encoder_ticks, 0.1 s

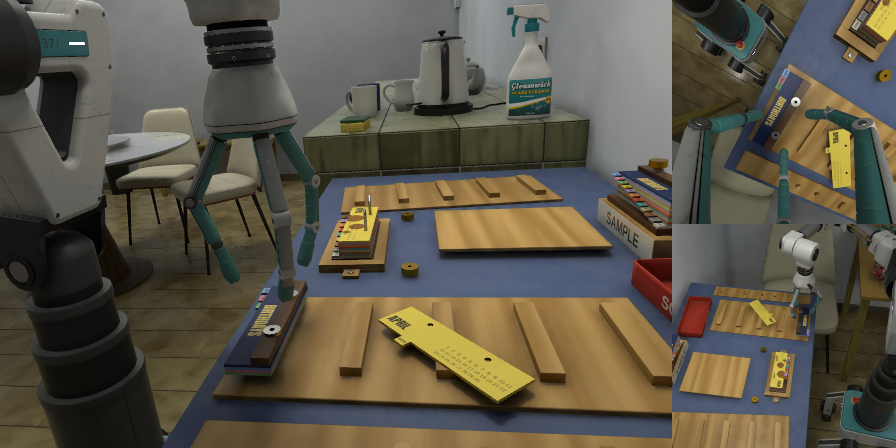R joints 98 50 -85 122 -87 94 -114, 412 -126 885, 0 2 -100, 99 10 1, 74, tips 0 -44 200, 38 22 199, -38 22 199. Torso joints 254. Camera 606 -539 1084, -27 91 -32, 96 26 -8
3164,2613,1081,3432,1062,3114,754,74,0,-44,200,38,22,199,-38,22,199,254

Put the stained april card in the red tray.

3179,2555,1087,3405,1079,3127,786,75,0,-44,200,38,22,200,-38,22,200,254
